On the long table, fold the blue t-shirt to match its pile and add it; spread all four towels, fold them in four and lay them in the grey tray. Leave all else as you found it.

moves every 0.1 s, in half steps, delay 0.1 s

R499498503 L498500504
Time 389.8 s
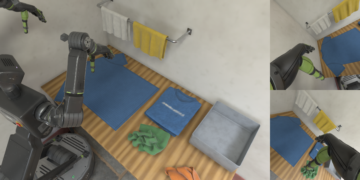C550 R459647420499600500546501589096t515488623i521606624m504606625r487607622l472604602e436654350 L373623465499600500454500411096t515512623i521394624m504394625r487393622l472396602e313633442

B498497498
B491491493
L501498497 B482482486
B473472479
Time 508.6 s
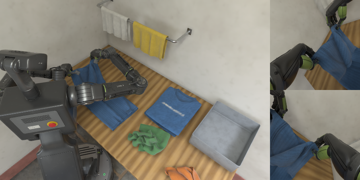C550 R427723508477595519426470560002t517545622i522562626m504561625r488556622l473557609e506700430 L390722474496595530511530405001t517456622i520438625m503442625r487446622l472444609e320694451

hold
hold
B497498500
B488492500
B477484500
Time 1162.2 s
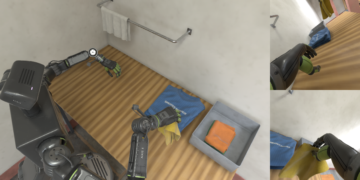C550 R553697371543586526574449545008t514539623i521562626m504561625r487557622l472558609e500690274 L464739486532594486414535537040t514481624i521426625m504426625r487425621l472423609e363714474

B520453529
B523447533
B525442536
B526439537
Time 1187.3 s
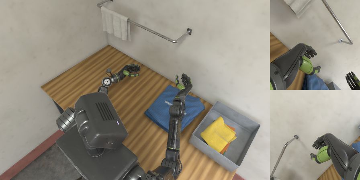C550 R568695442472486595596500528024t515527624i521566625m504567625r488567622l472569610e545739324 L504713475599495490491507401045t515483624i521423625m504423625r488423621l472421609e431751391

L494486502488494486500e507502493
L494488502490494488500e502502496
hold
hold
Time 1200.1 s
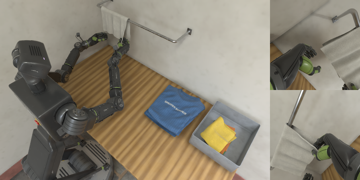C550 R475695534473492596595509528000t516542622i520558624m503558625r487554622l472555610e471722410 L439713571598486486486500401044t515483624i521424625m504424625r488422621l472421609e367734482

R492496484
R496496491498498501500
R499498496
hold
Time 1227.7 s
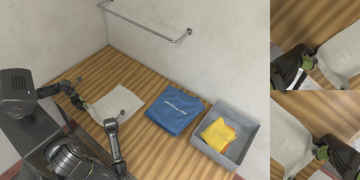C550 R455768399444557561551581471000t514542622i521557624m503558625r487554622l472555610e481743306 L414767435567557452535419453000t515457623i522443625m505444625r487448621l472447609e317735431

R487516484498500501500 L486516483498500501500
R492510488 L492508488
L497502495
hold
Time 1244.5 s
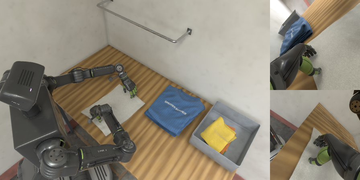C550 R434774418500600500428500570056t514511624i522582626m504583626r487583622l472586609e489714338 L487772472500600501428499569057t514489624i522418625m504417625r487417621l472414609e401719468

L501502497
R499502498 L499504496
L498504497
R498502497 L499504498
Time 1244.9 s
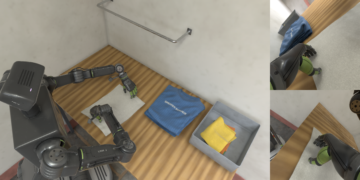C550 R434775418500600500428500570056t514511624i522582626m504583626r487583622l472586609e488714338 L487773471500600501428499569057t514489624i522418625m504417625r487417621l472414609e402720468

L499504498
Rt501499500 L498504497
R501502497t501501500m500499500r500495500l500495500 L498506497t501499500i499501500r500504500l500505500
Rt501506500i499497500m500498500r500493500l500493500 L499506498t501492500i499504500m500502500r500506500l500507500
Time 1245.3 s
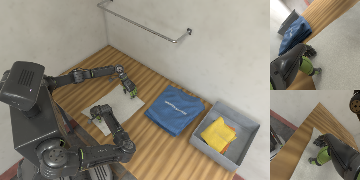C550 R434775418500600500428500570056t515511624i521582626m504582626r487583622l472585609e488715338 L487774471500600500428500569057t514490624i521418625m504417625r487418621l472415609e402720468

R499502498t501512499i499494499m500496499 L498506497t501486499i499507500m500503500
R501504497t501515498i500492499m500495499l500497500 Lt501482498i500509500m500505500
Rt500511498m500495499r500497500l500497500 Lt501487499m500505500r500503500l500503500
Rt500505500i500496500m500496500r500495500l500495500 Lt500495499i500506500m500505500r500505500l500505500
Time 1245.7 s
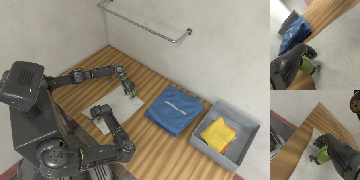C550 R434775418500600500428500570037t515525623i521576625m504577625r487576622l472578609e488715338 L488774471500600500428500569035t516473623i521425625m504422625r487424621l472422609e402720467

Rt500500501 L497506499m500504500r500506500l500505500
Rt500497501i500499500r500499500l500499500 Lt500503500i500502500m500502500r500502500l500502500
R501504497t500494501i500502501m500501501r500504500l500503500 Lt500507501i500498500m500499500r500497500l500497500
Rt500491501i500503501m500502501r500506500l500506500 Lt499510501i500496500r500494500l500494500
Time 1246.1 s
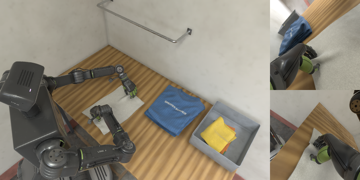C550 R434775418500600500428500570037t515524624i521575625m504576625r487574622l472576609e488715338 L488774471501600500428500569035t516475623i521426625m504424624r487427621l472425609e402720467

Rt500491501 Lt499510501i500496500m500498501r500495500
R501504497t500492500i500504500m500503500 Lt499509501i500496500m500498501
Rt500493500 Lt500507501i500496500m500498501
Rm501503500 Lt500506501i500496501m500498501
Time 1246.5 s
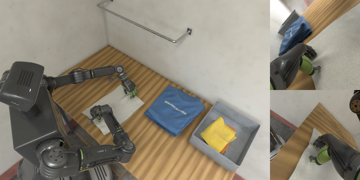C550 R434775418500600500428500570046t515516624i521577625m504578625r487578622l472580609e488715338 L488774471500600500428500569046t515484624i521423625m504423625r487422621l472420609e402720467

Rt500499500i500501500m500501500r500495500l500495500 Lt500501501i500498501m500499501r500504500l500504500
Rt501508500i500496500m500498500r500494500l500494500 Lt501491499i500503500m500501500r500505500l500505500
Rt501516498i500492499m500496499 Lt501483497i500508499m500503499l500505500
R501502497t502522496i500489498m500494499 Lt502478495i500511498m500505499
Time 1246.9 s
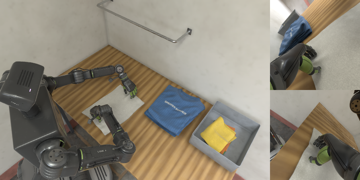C550 R434775418500600500428500570036t515524623i521573625m504576624r487573622l472575609e488715338 L488774471500600500428500569035t515475623i521426625m504424624r487427622l472425609e402720467

Rt501519496i500490498m500494499r500498500l500498500 Lt501482496i500510498m500506499r500503500l500503500
Rt501512497i500492499m500494500r500496500l500496500 L496504498t501489498i500509499m500506500r500504500l500504500
R498502497t500503500i500496500r500495500l500495500 Lt500497500i500505500r500505500l500505500
R498502497t500497502i500498501r500495500l501495500 L494504499t500503502i500502501r500505500l500504500
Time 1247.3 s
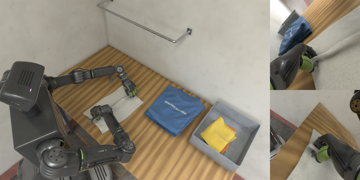C550 R434775418500600500428500570016t516537621i521566624m504569624r487568622l472570609e488715338 L488775471500600500428500569015t516462621i521434624m504431624r487431621l472430609e402720467

Rt499495503i500499501r500496500l501495500 L496506498t499505502m500502501r500505500l500504500
R501504497t499494502i500500501m500499501r500497500 L496506498t499506502i500500501l500503500
Rr500497500l500497500 Lt499505502l500503500
Rt500495501i500502500m500500501r501500500l499500500 Lt499506502i500498501m500500501r500499500l501500500
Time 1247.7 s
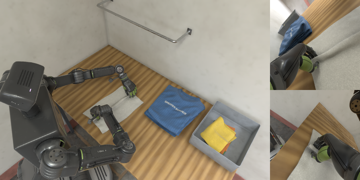C550 R434775418500600500428499570019t515533623i521565625m504568625r487564622l473566609e488715338 L488774471501600500428500569019t515467623i521435625m504432625r487435621l472433609e402720467

R499504496t500493501i500504500m500501500r500504500l500504500 Lt500507502i500496501m500499501r500496500l500497500
Rt500491502i500505501m500502501r500506500l500506500 Lt500509501m500498500r500494500l500494500
Rr500505500l500505500 Li500495500m500498500
R501502497t500492501i500504501m500502501l500503500 Lt500508501m500498501
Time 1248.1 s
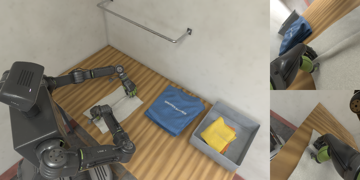C550 R434775418500600500428500570026t515528624i521568625m504569625r487570622l472572609e488715338 L488774471501600500428500569026t515473624i521433625m504431624r487430622l472428609e402720467

Rt500497501i500502501m500501501r500496500l500496500 L496506498t500503501i500498501m500498501r500503500l500503500
R501504497t500504500i500498500m500499500r500494500l500494500 Lt500496500i500502500m500500501r500507500l500506500
Rt501510498i500495499m500498499 Lt501489498i500506499m500502500
Rt501513497i500494498m500497499 Lt501483496i500509498m500503499
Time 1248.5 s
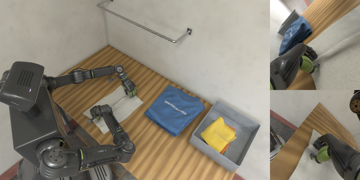C550 R434775418500600500428500570024t515529624i521567625m504569625r487565622l472567609e488715338 L488774471500600500428500569023t515471624i521433625m504431625r487435622l472433609e402720467

R501502497t501512496i500494498m500496499r500498500l500499500 L496506498t501485496i500509498m500504499l500502500
Rt501513496i500493498m500496499 Lt501488496i500507498m500504499r500502500l500502500
R501502497t501511497l500499500 Li500506499m500504500r500502500l500503500
Ri500494499m500497500 Lt501493498i500506499r500503500
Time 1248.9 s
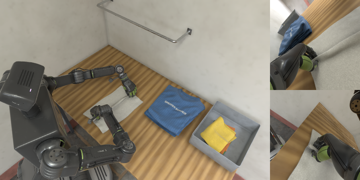C550 R434775418500600500428500570006t517543620i521562623m504564624r487563622l472565609e488715338 L488775471500600500428500569006t516458620i521439624m504436624r487438622l472436609e402720467

Rt500506498i500495499m500497500r500499500l500498500 L496506498m500503500
R498502497t500506498i500494499m500497500r500498500l500498500 Lt500493497i500507498m500503499r500502500l500502500
Rt500507498i500493499m500497500r500497500l500497500 Lt500492497i499508498m500504499r500502500l500503500
hold
R501504497t500508497i500493498m500497499r500498500
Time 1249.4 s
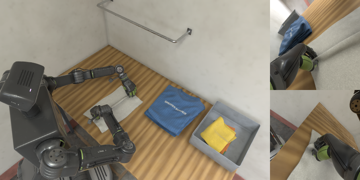C550 R434775418500600500428500570004t517543621i521561624m504562624r487560622l472562609e488715338 L488775471501600500428500569004t516458621i520440624m504439623r487441622l472439609e402720467

R501504497t500509497i500492498m500496499r500498500l500498500 Lt500491497i500508498m500503500r500501500
Lr500501500
Lt501490497r500502500l500501500
R499502496t500510496i499492497m501496499r500498500l501499500 Li500509497m500503499l500502500
Lt500489496r500502500
Ri499491497l500499500 Lm500503499
Rl500499500 Li499510497
R501504497
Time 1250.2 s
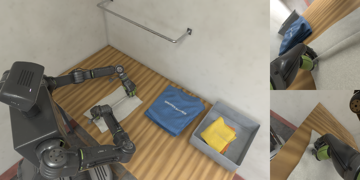C550 R434775418500600500428500570003t517543621i520561625m504561625r487557622l472559609e488715338 L488774471501600500428500569003t516458622i520441625m504440624r487444622l472442609e402720467

L494506499m500503499
Lr500501500l501501500
hold
Lt501488496
hold
Lm500504499
R499502496 L497504499t501488495i500511496r500501500l500501500
R499492496501500502500 L497494499502500503500
R498480497504498502500 L494482499503500505500
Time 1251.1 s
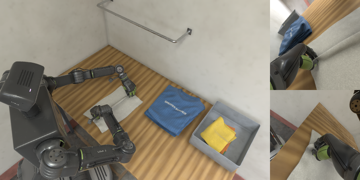C550 R434775418499600500428499570003t517543621i520561625m504561625r487557622l472559609e488715337 L487774471499600500428499569002t517457622i521441625m504441624r487445622l473443609e402720468

R496468498504498502500 L497468499505500504500
R496462498504498502500m500496498 L497460499504500502500
R496458498505498504500 L494456502503500505500i499511497
R494456499506498506500 L492454503504498507500m501503499
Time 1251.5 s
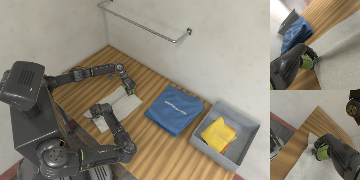C550 R434767418497600504427495569003t517543621i520561625m504561624r487557622l472559609e490713336 L487767472496600503428495569001t517457622i521441625m504441624r487445622l473443609e402717470

R494454502508498509500m500496499 L492450503506498506500
R492450503509498511500 L491446504507498507500t500487494i500511496m501503499r500501500l500501500
R491448501510498512500 L487446509508500509500m500503499
R488446503512498514500 L483446511509500511500
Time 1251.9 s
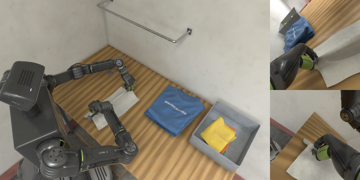C550 R432756420488599511427483567003t517543621i520561625m504561625r487557622l472559609e491711334 L484755475490599509428486568001t517458622i522442625m504442624r487446622l473444609e401712472

R487450506513498513500 L480448513509498511500
R486454507513500513500 L478450514509498511500
R486456507512500514500 L481454515510498512500
R487462506512498514500 L482460512510498512500
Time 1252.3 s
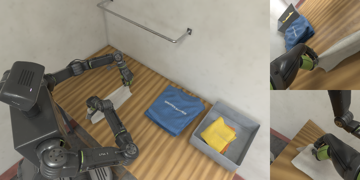C550 R429746422478596520429470564002t517544621i520561625m504561625r487557622l472559609e492712333 L480745479482597516428475565001t517459622i522442625m504443624r487446622l473444609e401707475

R490466507512498514500e499506496 L483464511510498512500
R490470507512498514500 L483470511509498511500
R489474505512498511500i500490497r500499500 L485474510509498511500
R489478505509498511500 L485476510508500509500
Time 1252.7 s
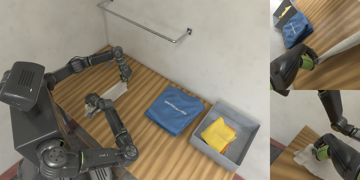C550 R426740425469591528432459560002t517544621i520561625m504561625r487557622l472559609e491714332 L476739482474594523430465562001t517459622i522443625m504443624r487446622l473444609e402702476

R492486503l500499500
L497494499503500501500
R498498497502500499500
R499498496
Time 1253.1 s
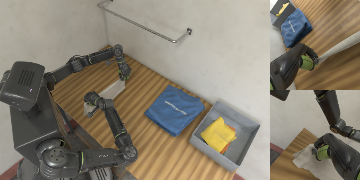C550 R425739425467590528432457559002t517544621i521561625m504561625r487556622l472558609e491715332 L475738482473593524430464562001t517459622i522443625m504443624r487446622l473444609e402701477

hold
Rt500510497
hold
R498498497m500495498
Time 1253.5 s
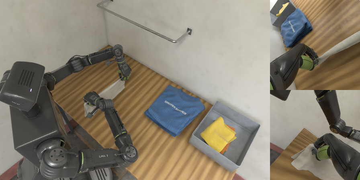C550 R426739425468590529432457559002t517544621i521562625m504561625r487556622l472558609e491715332 L475738482473593524430464562001t517459622i522443625m504443624r487446622l473444609e402701477

R495498496t500510496i500488496r500499500l500499500
Rm500494498
R498498497
hold
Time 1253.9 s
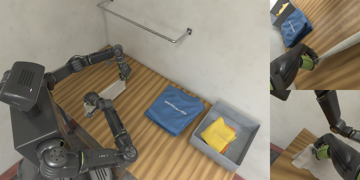C550 R425739425468590529432457559002t517544621i521562625m504561626r487556622l472557609e491715332 L475738482473593524430464562001t517459622i522443625m504443624r487446622l473444609e402701477

hold
hold
hold
hold
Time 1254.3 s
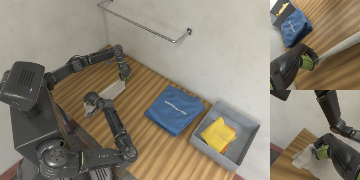C550 R425739425468590529432457559002t517544621i521562625m504561626r487556622l472557609e491715332 L475738482473593524430464562001t517459622i522443625m504443624r487446622l473444609e402701477

hold
R502508496502500503500 L501506494502500503500
R506518494503500505500 L505516492503500505500
R509524492506500506500 L506522491504500507500
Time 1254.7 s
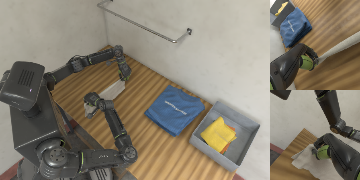C550 R426742425465589530433454558002t517545621i521562625m504561626r487556622l472557609e490717330 L476741482471592525431461561001t517459622i522443625m504443624r487446622l473444609e404702476

R511524491507500507500 L508524490506500506500
R511526491505500508500 L508524487506500506500
R512526490507500507500 L510524486506500506500
R515528486506500506500 L513528487506500506500
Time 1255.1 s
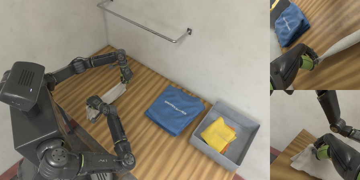C550 R428748423460585534436448556002t517545621i521562625m504561626r487556622l472557609e487724325 L478746480466589529433455559001t517459623i522443625m504443624r487446622l473444609e407703474

R518530484506500506500 L517530482506500506500
R520532480506500506500 L520530480506500506500
R523534477505500508500 L522530476507500507500
R523532477505500508500 L524530475507500507500
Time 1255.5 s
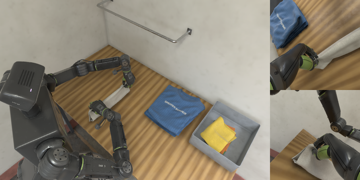C550 R432754419457582537438443554002t517545621i521562626m504561626r487556622l472557609e483731317 L482753476462587533435450557001t517459623i522443625m504443624r487446622l473444609e413705469

R525534476506500506500 L524532475506500506500
R525536476506500506500 L524534475506500506500
R525534476504500507500e484516475 L524534475506500506500
R525532476503500505500e486512478 L525530476505500504500
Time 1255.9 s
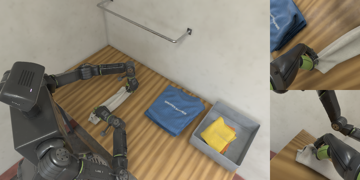C550 R439763414452578541442437551002t517545621i521562626m504561626r487556622l472557609e479736311 L488761471458583537438444555001t517459623i522443625m504443624r487446622l473444609e420706463

R525530476505500504500e485512481 L525528476505500504500
R523528477505500504500e487512484 L522528476505500504500
R522528479502500503500 L521524477
R520522480501500502500 L520520480504500502500
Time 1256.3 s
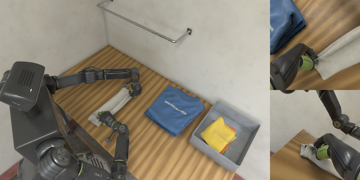C550 R443769410450575543444434550002t517545621i521562626m504561626r487556622l472557609e476738307 L493767467455581538439441553001t517459623i522443625m504443624r487446622l473444609e428707455

R520516480501500502500 L520514480
R520510482 L520508480
R518506484 L518504481
R517502482 L517502482
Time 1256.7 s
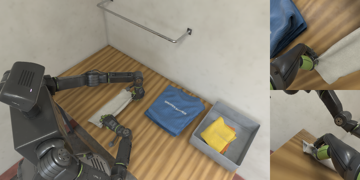C550 R448771406450574544444433549002t517545621i521562626m504561626r487556622l472557609e475738304 L498770462454580539440440553001t517459623i522443625m504443624r487446622l473444609e434705447

R515500483 L513500484
R510500489 L508498490
hold
R498498501
